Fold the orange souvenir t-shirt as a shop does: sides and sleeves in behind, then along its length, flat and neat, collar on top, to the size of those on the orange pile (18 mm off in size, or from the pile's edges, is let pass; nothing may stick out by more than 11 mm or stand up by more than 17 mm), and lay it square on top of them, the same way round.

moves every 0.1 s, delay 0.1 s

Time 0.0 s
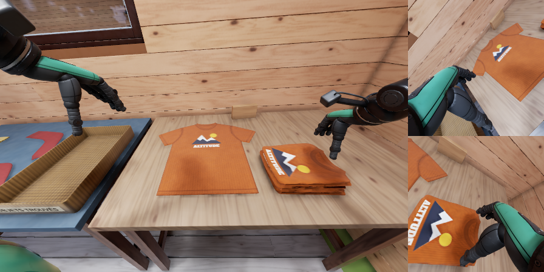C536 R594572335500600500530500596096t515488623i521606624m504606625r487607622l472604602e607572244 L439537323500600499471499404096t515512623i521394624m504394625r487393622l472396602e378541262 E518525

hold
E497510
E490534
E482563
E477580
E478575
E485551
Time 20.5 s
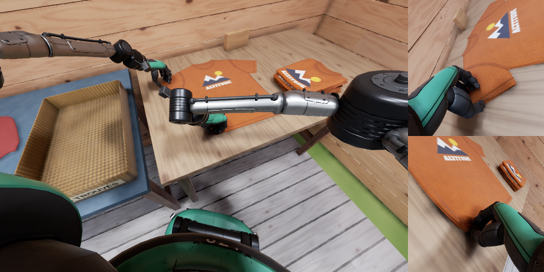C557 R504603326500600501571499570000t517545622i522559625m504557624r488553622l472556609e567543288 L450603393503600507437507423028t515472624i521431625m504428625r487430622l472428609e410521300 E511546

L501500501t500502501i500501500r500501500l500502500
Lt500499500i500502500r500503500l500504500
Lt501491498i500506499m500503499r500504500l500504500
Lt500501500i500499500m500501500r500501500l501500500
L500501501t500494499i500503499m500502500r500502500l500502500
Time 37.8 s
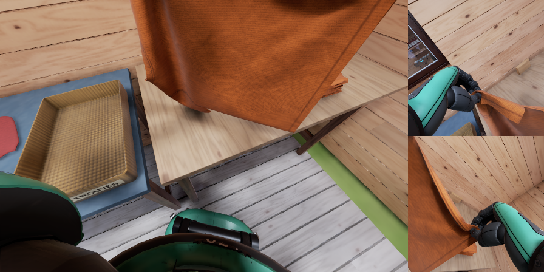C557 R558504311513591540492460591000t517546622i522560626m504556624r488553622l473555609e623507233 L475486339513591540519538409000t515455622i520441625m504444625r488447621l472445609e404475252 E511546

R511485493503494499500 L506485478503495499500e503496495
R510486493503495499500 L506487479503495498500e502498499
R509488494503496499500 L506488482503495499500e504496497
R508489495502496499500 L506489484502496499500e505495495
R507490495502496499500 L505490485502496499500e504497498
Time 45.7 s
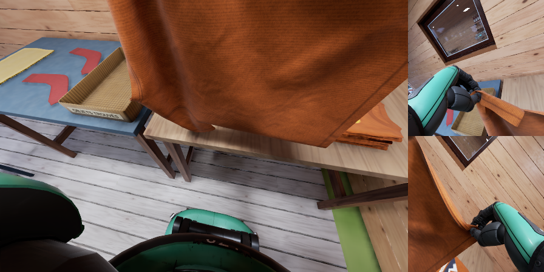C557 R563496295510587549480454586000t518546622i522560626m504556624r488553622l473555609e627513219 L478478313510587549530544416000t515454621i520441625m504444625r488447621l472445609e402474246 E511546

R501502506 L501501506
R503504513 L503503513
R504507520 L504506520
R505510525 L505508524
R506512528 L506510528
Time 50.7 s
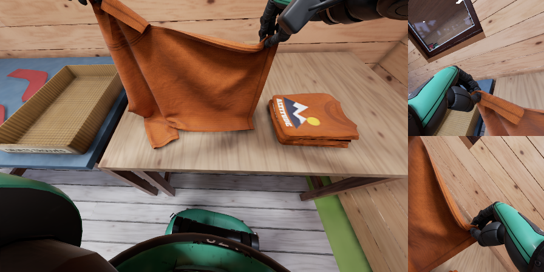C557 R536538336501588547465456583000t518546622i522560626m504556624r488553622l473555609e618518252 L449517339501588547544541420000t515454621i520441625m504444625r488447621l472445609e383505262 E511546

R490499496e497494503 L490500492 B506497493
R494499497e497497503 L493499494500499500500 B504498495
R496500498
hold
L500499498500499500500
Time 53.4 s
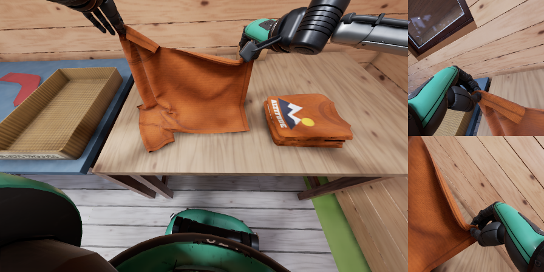C557 R533560361501590544464459584000t518546622i522560626m504556624r488553622l473555609e608527267 L446540363500590544545539420000t515454621i520441625m504444625r488447621l472445609e388505271 E511546

R501527530500500500500e486510514 L501527530
R501527530 L501527530
R500527529499500500500 L501527529500500500500
R501528528 L501526528499500500500
R501527527 L501525527
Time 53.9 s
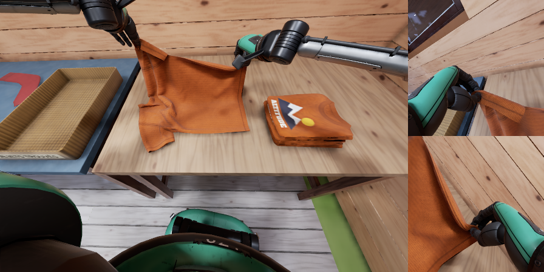C557 R533574376501591542464461585000t518546622i522560626m504556624r488553622l473555609e600532275 L446554378501590543546538419000t515454621i520441625m504444625r488447621l472445609e396503281 E511546

R501525526500500500500 L501525526
R500524524 L500524525500500500500
R500523523500500500500 L500523523
R500521521e480507511 L500521521500500500500
R501519519500500500500 L501519519499500500500
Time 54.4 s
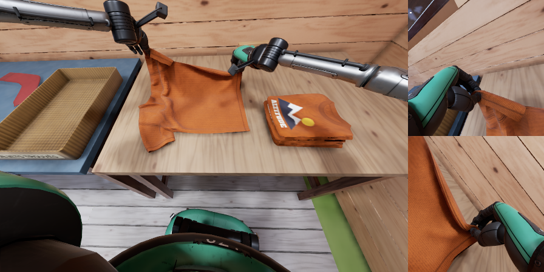C557 R534587389501591542464461585000t518546622i522560626m504556624r488553622l473555609e590538281 L446566391501591542545537419000t515454621i520441625m504444625r488447621l472445609e403506290 E511546

R501516516 L501517517
R501515514499500500500 L501514514
R500513512 L500512511
R500510510 L500510509
R500506505 L500506505
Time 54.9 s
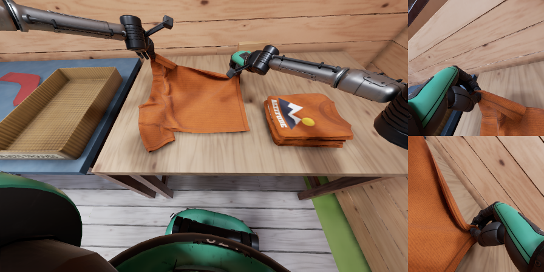C557 R534595397501591540464462585000t518546622i522560626m504556624r488553622l473555609e581541284 L446574398501591541545536419000t515454621i520441625m504444625r488447621l472445609e409508295 E511546

L500502502
hold
hold
R500500500
hold
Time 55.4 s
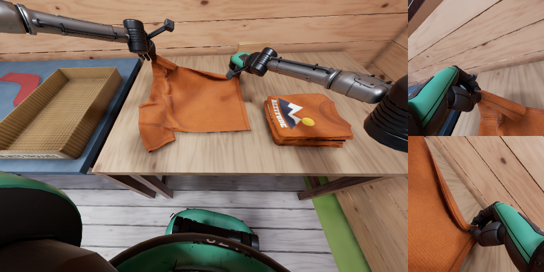C557 R534596397501591541464462585000t518546622i522560626m504556624r488553622l473555609e581541284 L446575399501591541545536419000t515454621i520441625m504444625r488447621l472445609e409509296 E511546

hold
hold
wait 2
R500495495500502501500 L500497498499502501500
R500491490499503502500 L500495495499503502500
R500486485499505504500 L500493492499504504500
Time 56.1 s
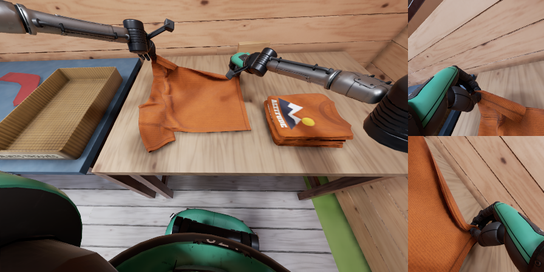C557 R534595396501591541466462586000t518546622i522560626m504556624r488553622l473555609e583541283 L446575399501592540544536418000t515454621i520441625m504444625r488447621l472445609e409508295 E511546

R500484483499506504500 L500492491499505504500
R499482480499507505500 L499491490499506505500
R498480478498507505500 L498490489499507506500
R498477476498508506500e519492491 L498489487498508506500
R498475474498509507500e518490490 L498487485498508507500
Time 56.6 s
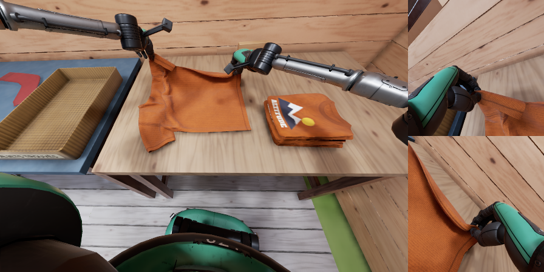C557 R533586387498592539479462590000t518546622i522560626m504556624r488553622l473555609e593539279 L446571394497592539532538413000t515454621i520441625m504444625r488447621l472445609e404506290 E511546

R497473472498509507500 L498485483498509507500e485497485
R497472470497510507500 L497483482498509508500
R496472469497511508500 L496483481498510508500
R495469469497511508500 L496480481498510508500
R494468468497510507500e509487493 L495480479498511509500
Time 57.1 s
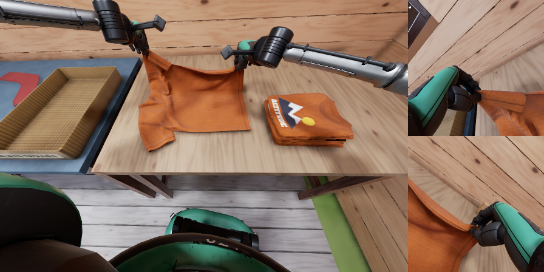C557 R532572372492593537500463593000t517546622i522560626m504556624r488553622l473555609e600535274 L444563385491592537513538408000t515454621i520441625m504444625r488447621l472445609e396503282 E511546

R494467467497508506500e508485494 L494479478497511509500
R493467467497506504500e506484495 L494478477497511509500
R492469467497505502500e503485497 L494478477497510508500
R490468469497504500500e500483499 L493477478498507506500
R489468469497503500500e498483500 L491477477498505504500
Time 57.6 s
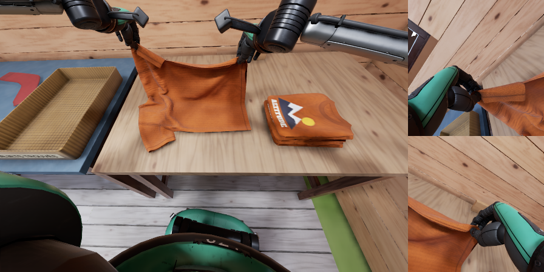C557 R528557356489593535514467593000t517546622i522560626m504556624r488553622l473555609e603528272 L441552374484592535490534407000t515454621i519441625m504444625r488447621l472445609e388504271 E511546

R488469470497502500500e497483501 L489477477497504502500
R488470472497502500500e495482502 L488475477497504502500
R488472474497503500500 L487477478497503502500
R488473476498503500500 L487477479498503502500
R488475477498503501500 L488478480498503502500
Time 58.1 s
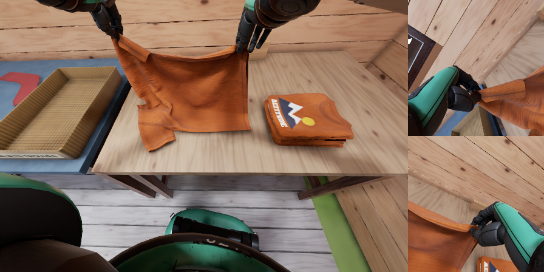C557 R523542342491594531519471594000t517546622i522560626m504556624r488553622l473555609e601519273 L436541363483593533483530406000t515454621i519441625m504444625r488447621l472445609e381513261 E511546

R489478479 L488479481498503502500
R490479482498502500500 L489481483498502502500
R491482484 L490484485498501502500
R492485487498501500500 L492486488498501502500
R494488490499501501500 L494488490
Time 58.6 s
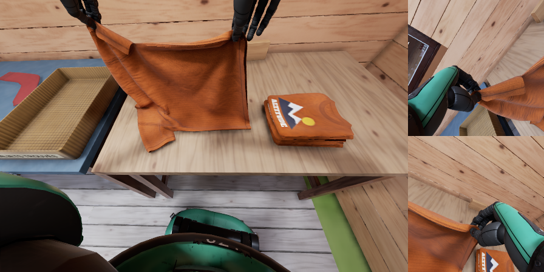C557 R518531332491595529522473594000t517546622i522560626m504556624r488553622l473555609e597514274 L430531354481593531478527406000t515454622i519441625m504444625r488447621l472445609e378521258 E511546

R497493494 L496492494
R499497497 L498497497500501500500
hold
hold
hold
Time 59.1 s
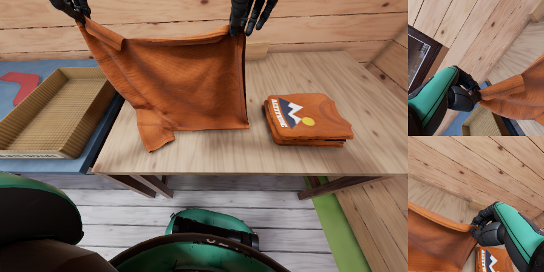C557 R516529330491595529523474594000t517546622i522560626m504556624r488553622l473555609e596513275 L429529352481593531476526406000t515454622i519441625m504444625r488447621l472445609e378523258 E511546

hold
hold
hold
hold
hold
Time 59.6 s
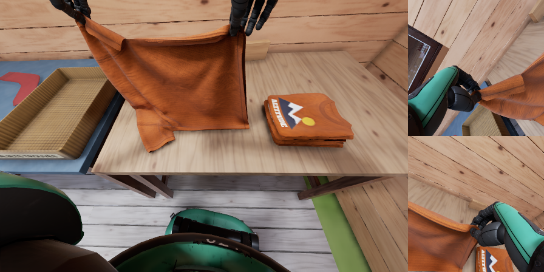C557 R516529330491595529523474594000t517546622i522560626m504556624r488553622l473555609e596513275 L429529352481593531476526406000t515454622i519441625m504444625r488447621l472445609e378523258 E511546

hold
hold
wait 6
L501500500e499502501
Le500503504
hold
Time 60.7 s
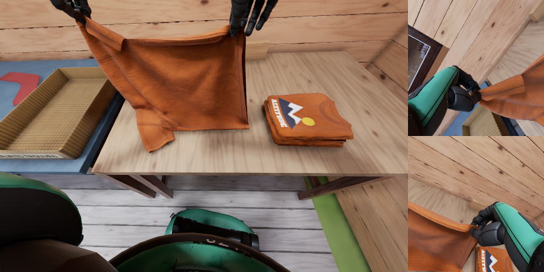C557 R517529330491595529523474594000t517546622i522560626m504556624r488553622l473555609e596513275 L429529352481593531476526406000t515454622i519441625m504444625r488447621l472445609e378524259 E511546

hold
Le501502503
Le501502503
Le501502503
Le501502503
Le501502503
Le501502503
Le501502503
L501499500e500502503
Re499497499 Le500503503
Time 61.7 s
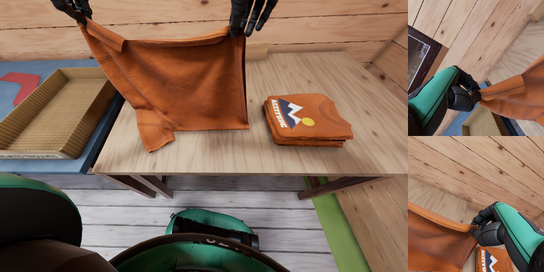C557 R517529330491595529523474594000t517546622i522560626m504556624r488553622l473555609e596513275 L429529352481593531476526406000t515454622i519441625m504444625r488447621l472445609e378524259 E511546

Le500503502
Le499501500
L500500499e499501500
Le499501500
Le500501501
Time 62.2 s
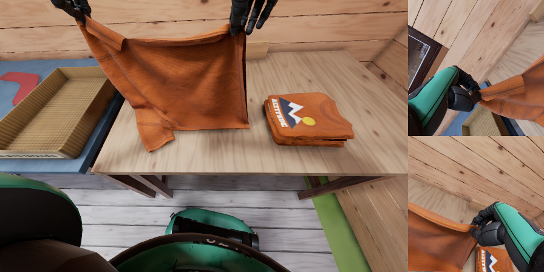C557 R517529330491595529523474594000t517546622i522560626m504556624r488553622l473555609e596512274 L429529352481593531476526406000t515454622i519441625m504444625r488447621l472445609e378525259 E511546

Le500501501
hold
R500499500
hold
hold
hold
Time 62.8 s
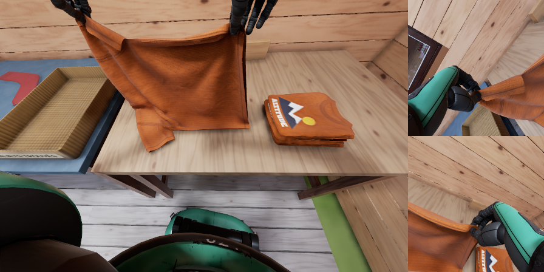C557 R517529330491595529523474594000t517546622i522560626m504556624r488553622l473555609e596512274 L429529352481593531476526406000t515454622i519441625m504444625r488447621l472445609e378525259 E511546

hold
R497500500500501499500 L497501502
R494501501 L495503504500501499500
R491501502499502498500 L492506506499502498500
R489502503499503498500 L491508508499503498500
R487502503500503498500 L489510510499503498500
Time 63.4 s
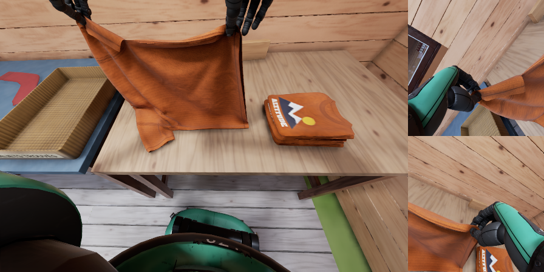C557 R513529331494596528525474593000t517546622i522560626m504556624r488553622l473555609e592510276 L427531354484594530475526407000t516454622i519441625m504444625r488447621l472445609e377526259 E511546

R486503503500503498500 L490511511500503498500
R486503504499503498500 L490511512500503498500
R487503505499504497500 L491512513499504497500
R490503506499504497500 L492514515499504497500
R492504506500504497500 L494515516499504497500
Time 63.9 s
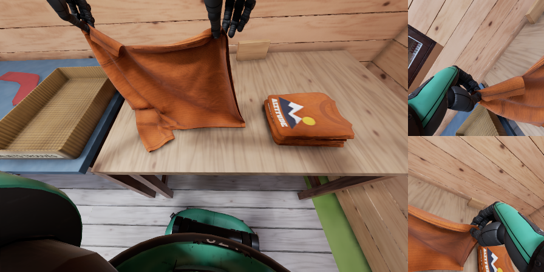C557 R507531333499596527530474592000t517546622i522560626m504556624r488553622l473555609e583509280 L422537361490595530470526408000t516454622i519441625m504444625r488447621l472445609e377528258 E511546

R496505506500504497500 L497515517500504497500
R498505507500505496500 L499515517500505496500
R499505507500505496500e487491501 L501516518500505496500
R499505508500505496500e490491500 L501516518500505496500
R499505508500504496500e489489499 L502517518501504496500
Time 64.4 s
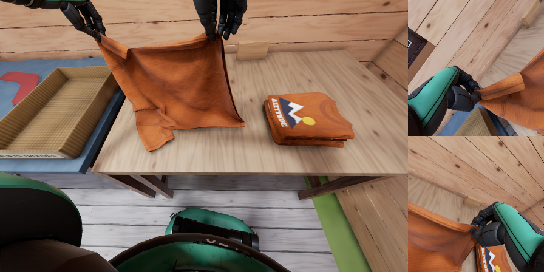C557 R506534337508596527535472589000t517546622i522560626m504556624r488553622l473555609e576506282 L422545370498596529464527410000t516454622i519440625m504444625r488447621l472445609e378526261 E511546

R500505509500504497500e489492500 L503516518501504496500
R500505509500505497500e489493500 L505516518500504497500
R500505509500505497500e488493500 L506514517500505497500
R500505508500504497500e489492499 L507514516500504497500
R500503507500503497500e489492499 L506513515500504497500
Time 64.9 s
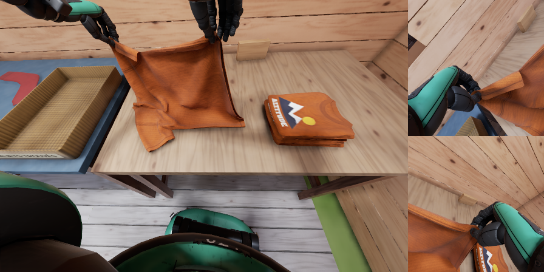C557 R506536341515596525541471587000t517546622i522560626m504556624r488553622l473555609e571502281 L425553378506595529460529413000t516454622i519440625m504444625r488447621l472445609e381522266 E511546

R499504506500503497500e489495500 L507512513500503497500
R500504506500503498500 L507510512501503498500
R500503505500502498500 L507509510501502498500
R500502504 L506506508
R500501502500501499500 L504503504500501499500
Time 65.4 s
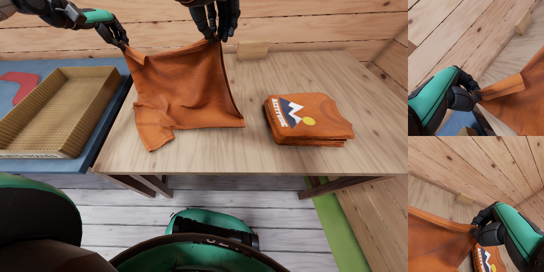C557 R506538344520595524543469585000t517546622i522560626m504556624r488553622l473555609e567501282 L428559384511595529457531415000t516454622i519440625m504444625r488447621l472445609e384519271 E511546

L501500501
hold
hold
hold
hold
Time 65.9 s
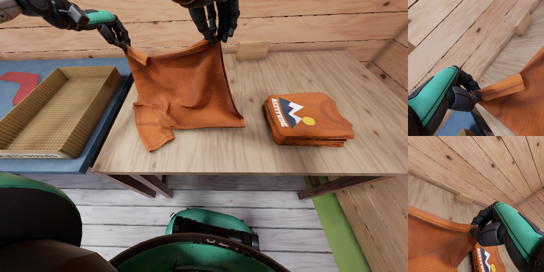C557 R506538344520595524543469585000t517546622i522560626m504556624r488553622l473555609e566501282 L428559385511595529457531415000t516454622i519440625m504444625r488447621l472445609e384519272 E511546

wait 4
R503503503500499501500 L502502501500499500500
R507507506501498501500 L505503503501498501500
R511510509501498501500 L507505505501498502500
R512511510502497502500 L508505506502497502500
R513513512502497502500 L508506506502496502500
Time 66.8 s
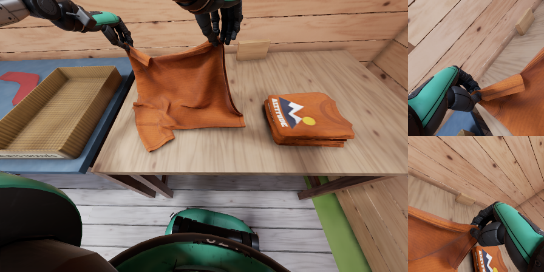C557 R510542348518595526541469586000t517546622i522560626m504556624r488553622l473555609e570503282 L430561386508595531459531415000t516454622i519440625m504444625r488447621l472445609e385518273 E511546

R515516513502496502500 L509507507502496502500
R516517515502496502500 L511506507502496502500
R517519517502495503500 L511508508502496503500
R518520519503495503500 L512507508503495503500
R518521519503494503500e521512496 L512508508503495503500
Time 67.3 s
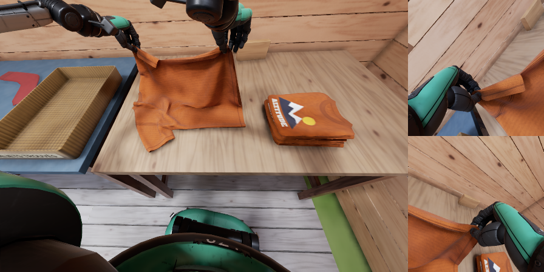C557 R517551356512594531536467587000t517546622i522560626m504556624r488553622l473555609e580510282 L435564391502594535464533413000t516454622i519440625m504444625r488447621l472445609e389514278 E511546

R518522520503494504500e519512496 L512508507503494503500
R518523521503493504500e519515496 L511507506503493504500
R519524523503493504500e518516496 L512506506502493504500
R519525523503492505500 L512505505502492504500
R519526524503492505500 L511506505503492504500
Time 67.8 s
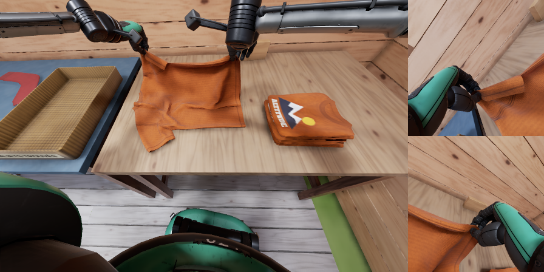C557 R526563367501593536528465590000t517546622i522560626m504556624r488553622l473555609e589517280 L440568394492592538472534410000t516454622i519440625m504444625r488447621l472445609e394513284 E511546

R518526524503491505500 L511504505503492504500
R517525524503492505500 L510504505503491504500
R515525524503492505500 L510504505503491504500
R512524525502492505500e503516500 L510505505502492504500
R510524525502492504500e498514502 L508505506501493503500
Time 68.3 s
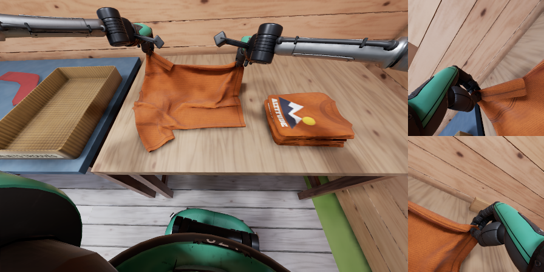C557 R533576380488591539518463591000t517546622i522560626m504556624r488553622l473555609e594527278 L445570397480589540483537409000t515454621i519441625m504444625r488447621l472445609e400512290 E511546

R508522524502493503500 L507505506501494502500
R506522523501494502500 L506504505501494501500
R505521521501494501500 L506504505500494501500
R505518521501495501500 L506503505500495501500
R504517520501495501500 L505503505500495501500
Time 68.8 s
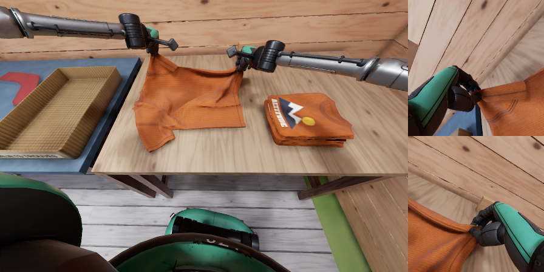C557 R536587391481590538508462592000t517547622i522560626m504556624r488553622l473555609e590534281 L448573400473588538491537408000t515454621i519441625m504444625r488447621l472445609e407512295 E511546

R503516518500496502500 L505504504500496500500
R502514516500496501500 L504503504500496500500
R502512514500496501500 L502502504500497500500
R501510512 L502502503500497501500
R501507509501498501500 L501501502
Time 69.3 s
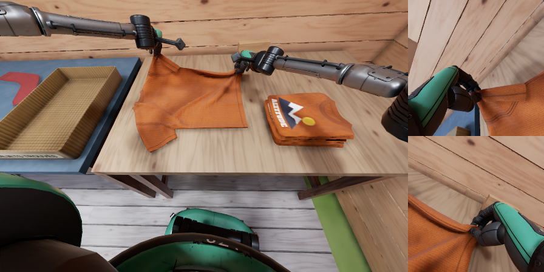C557 R537594399477590537503463593000t517547622i522560626m504556624r488553622l473555609e582537284 L450575402470588536497537407000t515454621i519441625m504444625r488447621l472445609e412512299 E511546

R500504505 L502500501500498500500
hold
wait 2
R500499500
hold
hold
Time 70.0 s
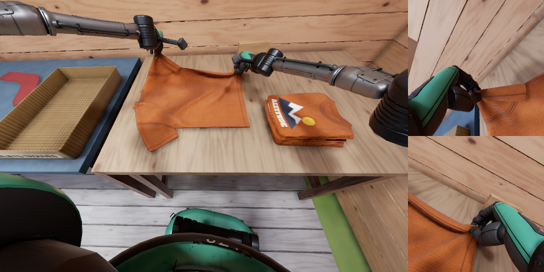C557 R537595400476590537502462593000t517547622i522560626m504556624r488553622l473555609e580538285 L450575402470588536498537407000t515454621i519441625m504444625r488447621l472445609e413512299 E511546

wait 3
L499500503
L499501506
R500500501 L499501508500501499500
L499501509
L498501508500501499500
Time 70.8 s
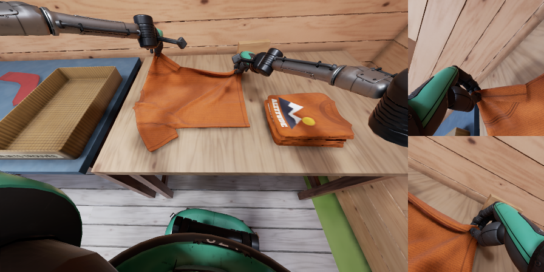C557 R537595401476590537502462593000t517547622i522560626m504556624r488553622l473555609e579538285 L449575405471589536498537407000t515454621i519441625m504444625r488447621l472445609e414513300 E511546

R499499499 L498502507
L498501506501500498500
R499499500 L499501504501500498500
R499500500499498499500 L499501500500499497500
R498499499499496497500 L499501495499498497500
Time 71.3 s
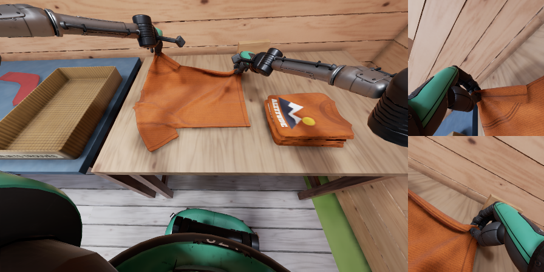C557 R537596401476590536501463593000t517547622i522560626m504556624r488553622l473555609e579538285 L449576408473589536499538407000t515454621i519441625m504444625r488447621l472445609e415514301 E511546

R498498498499495496500 L500501488498496496500
R498498496499495496500 L500500481498495496500
R499499494498495496500 L500500476498494496500
R499499494498494495500 L500500473498494496500
R498499494498494495500 L500503473498494495500
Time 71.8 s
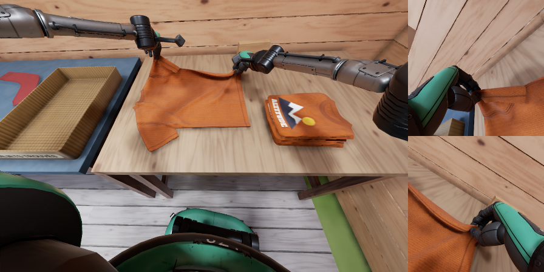C557 R536595399480592532490465593000t517547622i522560626m504556624r488553622l473555609e579535286 L449577398477592532509535407000t515454621i519441625m504444625r488447621l472445609e410513298 E511546

R497499494499494495500 L499505475498493494500
R498500494499494495500 L499509475498492494500
R498500494499495496500 L500512475498492494500
R498501494498495496500 L499515476498492494500e494498495
R498501494498495496500 L499516478498492494500e497498497
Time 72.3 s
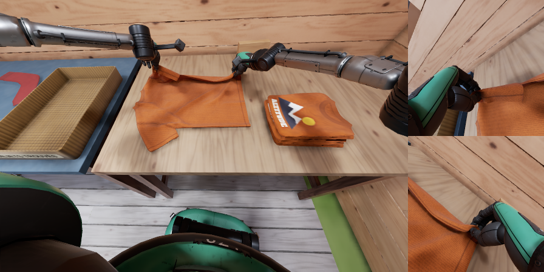C557 R535596396484595528479469593000t517547622i522560626m504556624r488553622l473555609e580534285 L449582385483595527525530408000t515454621i519441625m504444625r488447621l472445609e405513294 E511546

R499501494499496496500 L499514480498493495500
R499501495499497497500 L499514482498494496500
R499501496499498497500 L499512485499495497500
R499502496499498497500 L499512487499496497500e499499499
R499502497499498497500 L500511489e500497499
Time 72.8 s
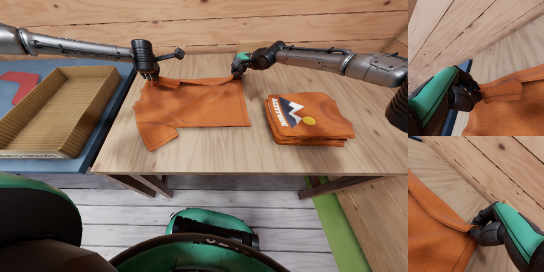C557 R535596393489596526472472592000t517547622i522560626m504556624r488553622l473555609e581533285 L449589377487596523536526411000t515454621i519441625m504444625r488447621l472445609e403514293 E511546

R500502497 L500509491499498498500e501497500
R500503497499499498500 L500510491499498498500
R500500498 L500507493500498498500
R499501498500499498500 L499508494500498499500
R500501498 L499506496500498499500
